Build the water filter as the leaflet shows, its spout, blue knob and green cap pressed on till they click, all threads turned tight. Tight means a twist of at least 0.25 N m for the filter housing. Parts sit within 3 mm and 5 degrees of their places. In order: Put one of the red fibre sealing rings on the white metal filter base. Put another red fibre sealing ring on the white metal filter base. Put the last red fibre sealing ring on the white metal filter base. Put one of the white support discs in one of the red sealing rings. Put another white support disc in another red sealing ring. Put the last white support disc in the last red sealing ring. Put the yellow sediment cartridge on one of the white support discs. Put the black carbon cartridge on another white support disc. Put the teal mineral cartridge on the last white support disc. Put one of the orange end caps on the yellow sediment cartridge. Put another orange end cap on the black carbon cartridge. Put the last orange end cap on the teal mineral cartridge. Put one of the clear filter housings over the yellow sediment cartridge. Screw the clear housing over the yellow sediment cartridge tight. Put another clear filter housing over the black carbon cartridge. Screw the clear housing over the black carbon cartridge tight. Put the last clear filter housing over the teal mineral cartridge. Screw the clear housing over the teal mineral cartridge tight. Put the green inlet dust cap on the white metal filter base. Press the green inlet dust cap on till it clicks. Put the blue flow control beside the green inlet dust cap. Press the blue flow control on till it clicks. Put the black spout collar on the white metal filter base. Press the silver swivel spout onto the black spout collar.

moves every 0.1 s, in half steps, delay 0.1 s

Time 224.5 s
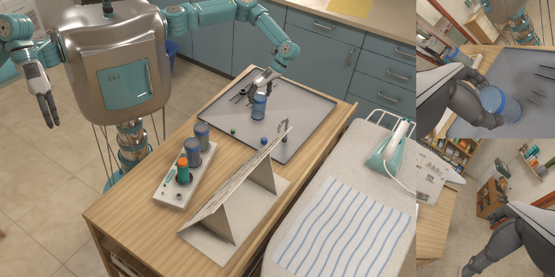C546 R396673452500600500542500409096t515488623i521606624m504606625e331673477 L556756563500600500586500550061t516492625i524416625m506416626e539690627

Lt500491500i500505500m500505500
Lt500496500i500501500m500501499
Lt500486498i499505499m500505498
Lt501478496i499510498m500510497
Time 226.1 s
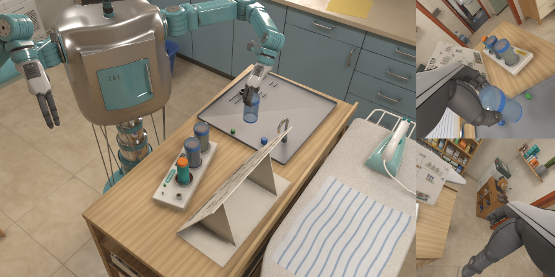C546 R396673452500600500542500409096t515488623i521606624m504606625e331673477 L542734534500600501545499589050t516487624i524421625m506422625e540688625

L444470406498452500500
L439468410500452500500
L436468413500450502500e517480416
L434468417498450502500e513472407
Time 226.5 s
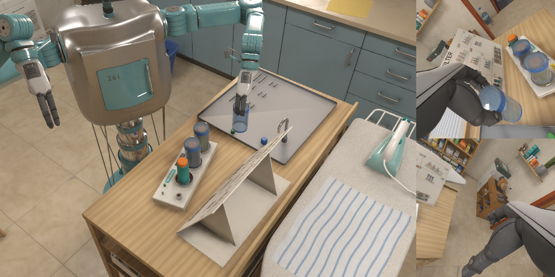C546 R396673452500600500542500409096t515488623i521606624m504606625e331673477 L530728515500600501512499599050t516487624i524421625m506422625e544686612

L429468418498452500500
L427470422500452500500
L423468423500450500500
L419468428498450500500
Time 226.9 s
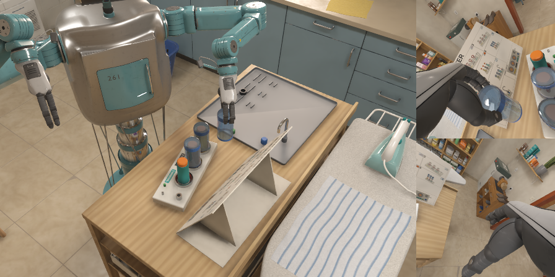C546 R396673452500600500542500409096t515488623i521606624m504606625e331673477 L515721498500600501477499597050t516487624i524421625m506422625e546680589

L417468430498452500500e454454372
L414470434498452502500
L412472435500452500500
L410482437500452500500
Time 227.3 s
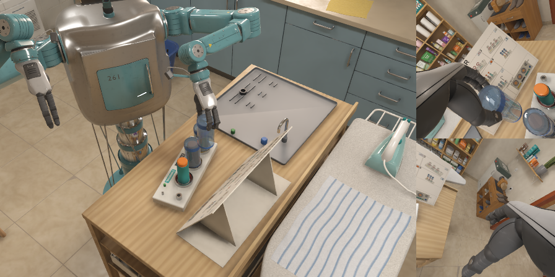C546 R396673452500600500542500409096t515488623i521606624m504606625e331673477 L498715484500600500445499584050t516487624i524421625m506422625e536671562

L410496437498452500500
L426518450498458500500e408494412
L452540471500468500500
L480540488500480500500
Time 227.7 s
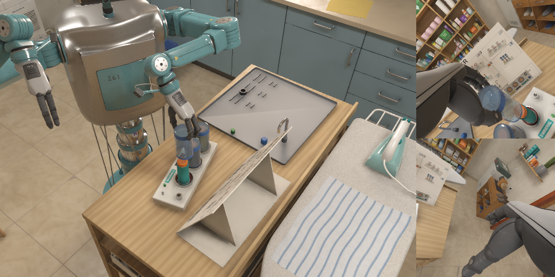C546 R395673452500600500542500409096t515488623i521606624m504606625e331673477 L481716472500600501421500562050t516487624i524421625m506422625e517668539

L494522497
hold
hold
L500504500498500500500
